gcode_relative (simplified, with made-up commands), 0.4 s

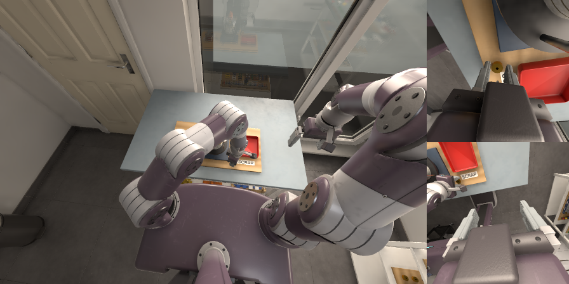R 332 -296 363, 0 0 -100, 0 -100 0, 94. L 368 -65 39, 1 0 -100, 94 -34 1, 33. Base. Head 7 60. Camera 9 6 878, 49 6 -87, 12 -99 0

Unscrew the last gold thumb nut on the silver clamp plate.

T1 G91 G1 X-0.4 Y0.2 Z0.2
T2 G91 G1 X17.4 Y2.4 Z97.8 A0.2 B0.1 C-20.3 S33.2
